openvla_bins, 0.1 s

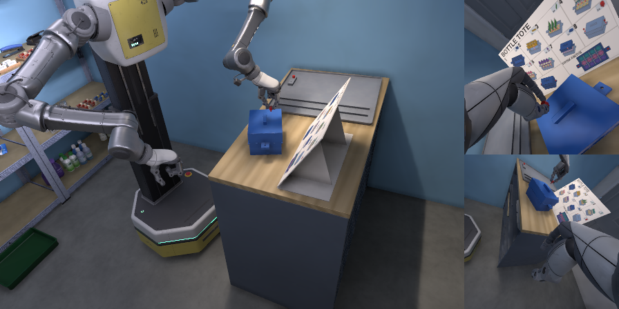R -208 79 1131, 10 78 62, 86 -39 34, 31, tips 13 18 134, 16 83 135, 7 47 80, -11 44 71. L 157 -198 1351, 14 68 72, -96 -8 26, 0, tips 17 -39 134, 18 -63 135, 7 -48 68, -11 -46 60. Base. Camera 1700, -11 -78 -62

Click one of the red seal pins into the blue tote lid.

128 128 128 128 128 128 76 128 128 128 128 128 128 128 128 128 128 128 128 122 138 113 128 128 128 0 128 128 128 128 128 128 128 128 128 128 128 128 128 128 128
